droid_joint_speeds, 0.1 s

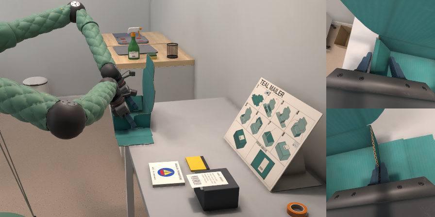R joints 80 45 -93 119 -131 78 -99, 748 -131 27, 50 -1 -87, -2 -100 0, 3. L joints 107 34 -125 115 52 -57 95, 791 95 39, 56 -3 -83, -5 -100 0, 50. Torso joints 594. Base. Camera 534 -1684 700, 21 91 -36, 98 -22 0

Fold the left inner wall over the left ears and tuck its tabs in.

[0.00, 0.00, 0.00, 0.00, 0.00, 0.00, 0.00, 1.00, -0.02, 0.07, -0.02, 0.01, -0.05, 0.02, -0.03, 0.91, 0.000, 0.000, 0.000, 0.00]
